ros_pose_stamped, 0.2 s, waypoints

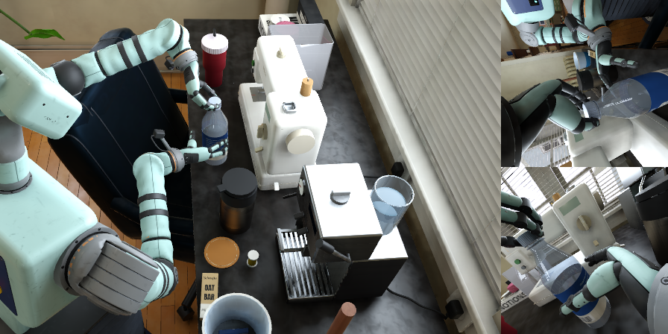R 585 8 119, 92 35 -19, 36 -93 0, 81, tips 13 -10 103, 18 89 104, 3 90 105. L 618 21 223, 43 -63 -64, 83 56 0, 26, tips 14 -19 104, 17 -58 105, 4 -57 105. Camera -102 -584 1082, 54 35 -77, 62 -78 8
right_pose: {position: {x: 0.5854, y: 0.0076, z: 0.1187}, orientation: {x: -0.759, y: -0.140, z: -0.626, w: 0.115}}
right_gripper: {position: 0.0806}
right_thumb: {thumb_x: 0.0127, thumb_y: -0.0105, thumb_z: 0.1033}
right_index: {index_x: 0.0178, index_y: 0.0891, index_z: 0.1042}
right_middle: {middle_x: 0.0034, middle_y: 0.0897, middle_z: 0.1053}
left_pose: {position: {x: 0.6182, y: 0.0210, z: 0.2233}, orientation: {x: 0.426, y: 0.801, z: -0.198, w: 0.372}}
left_gripper: {position: 0.0262}
left_thumb: {thumb_x: 0.0138, thumb_y: -0.0188, thumb_z: 0.1043}
left_index: {index_x: 0.0175, index_y: -0.0580, index_z: 0.1053}
left_middle: {middle_x: 0.0036, middle_y: -0.0571, middle_z: 0.1050}

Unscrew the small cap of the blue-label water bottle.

right_pose: {position: {x: 0.5850, y: 0.0077, z: 0.1190}, orientation: {x: -0.759, y: -0.140, z: -0.626, w: 0.115}}
right_thumb: {thumb_x: 0.0126, thumb_y: -0.0103, thumb_z: 0.1033}
right_index: {index_x: 0.0178, index_y: 0.0890, index_z: 0.1043}
right_middle: {middle_x: 0.0034, middle_y: 0.0896, middle_z: 0.1053}
left_pose: {position: {x: 0.6178, y: 0.0213, z: 0.2245}, orientation: {x: 0.425, y: 0.801, z: -0.198, w: 0.373}}
left_gripper: {position: 0.0114}
left_thumb: {thumb_x: 0.0161, thumb_y: -0.0485, thumb_z: 0.0933}
left_index: {index_x: 0.0168, index_y: -0.0379, index_z: 0.0982}
left_middle: {middle_x: 0.0035, middle_y: -0.0465, middle_z: 0.1014}
